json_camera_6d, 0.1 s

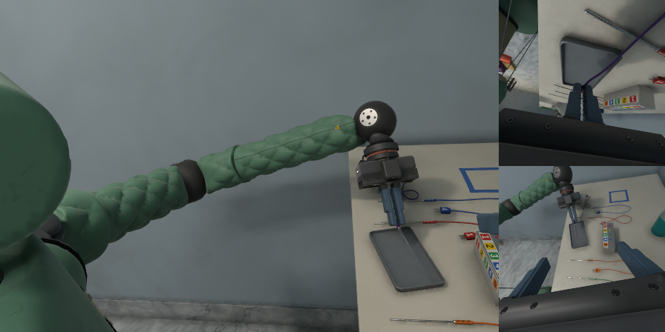R 318 54 470, 3 12 99, 99 -14 -2, 110. L 292 106 864, 13 96 -25, 99 -14 0, 5. Camera 608, -12 -87 -48
{"right": {"position": [0.318, 0.054, 0.470], "rotation": [-0.133, -0.983, 0.127, 0.991, -0.136, -0.016], "gripper": 0.110}, "left": {"position": [0.292, 0.106, 0.864], "rotation": [0.034, 0.248, 0.968, 0.990, -0.138, 0.000], "gripper": 0.005}}

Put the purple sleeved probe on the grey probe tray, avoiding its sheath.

{"right": {"position": [0.318, 0.054, 0.470], "rotation": [-0.134, -0.983, 0.127, 0.990, -0.137, -0.017], "gripper": 0.110}, "left": {"position": [0.292, 0.106, 0.864], "rotation": [0.034, 0.248, 0.968, 0.990, -0.138, 0.000], "gripper": 0.005}}
